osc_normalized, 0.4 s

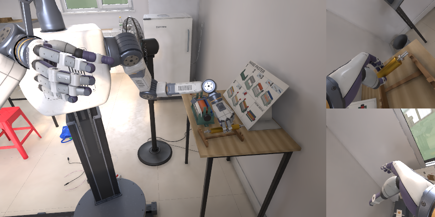R 473 85 581, 42 88 -22, 91 -38 19, 96, tips 15 -12 123, 21 106 124, 4 106 125, -13 107 122, -28 104 102. L 219 630 82, 11 29 -95, -98 18 -6, 22, tips 15 -27 124, 25 -63 125, 6 -64 125, -10 -40 60, -21 -40 55. Camera 798 62 685, -78 32 -53, 40 92 -3

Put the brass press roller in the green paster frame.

[0.000, -0.001, 0.000, 0.000, 0.000, 0.000, -1.00, 0.000, 0.000, 0.000, 0.000, 0.000, 0.000, 0.000, 0.000, 0.000, 0.000, 0.000, 0.000, 0.000, 0.000, 0.000, -0.283, 0.038, 0.194, 0.013, -0.018, 0.407, 0.85, 0.000, 0.000, 0.000, 0.000, 0.000, 0.000, 0.000, 0.000, 0.000, 0.000, -0.003, -0.008, -0.002, -0.007, -0.015]
